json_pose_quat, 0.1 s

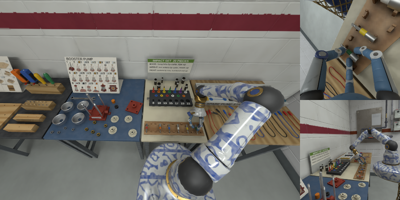R 354 -155 29, -58 0 -82, 82 1 -58, 26, tips 0 -22 146, 18 9 146, -19 9 146. Base. Camera 16 153 728, 63 2 -78, 3 -100 0
{"arm": {"position": [0.354, -0.155, 0.029], "rotation": [0.214, -0.669, -0.678, 0.215], "gripper": 0.026, "thumb": [0.000, -0.022, 0.146], "index": [0.018, 0.009, 0.146], "middle": [-0.019, 0.009, 0.146]}, "base": [0.000, 0.000, 0.000]}

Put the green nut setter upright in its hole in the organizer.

{"arm": {"position": [0.354, -0.155, 0.028], "rotation": [0.215, -0.669, -0.678, 0.215], "thumb": [0.000, -0.020, 0.146], "index": [0.017, 0.010, 0.147], "middle": [-0.017, 0.011, 0.147]}}
